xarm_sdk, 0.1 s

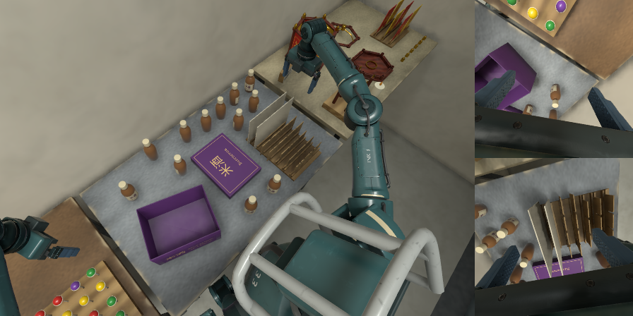R 583 -463 306, -1 -1 -100, -98 -21 1, 110. L 465 435 319, 6 -11 -99, 85 53 -1, 110. Base. Camera 130 136 1008, 38 -29 -88, -54 -84 4
right.set_servo_cartesian([583.5, -463.3, 306.5, 179.2, -0.4, -77.9])
right.set_gripper_position(850)
left.set_servo_cartesian([465.0, 434.9, 319.4, -179.7, 7.3, 121.9])
left.set_gripper_position(850)
base.move(0.0, 0.0, 0.0)

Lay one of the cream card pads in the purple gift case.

right.set_servo_cartesian([584.1, -463.0, 303.1, 179.2, -0.4, -77.9])
left.set_servo_cartesian([465.4, 435.1, 318.7, -179.7, 7.3, 121.9])
base.move(0.1, 0.2, 0.0)
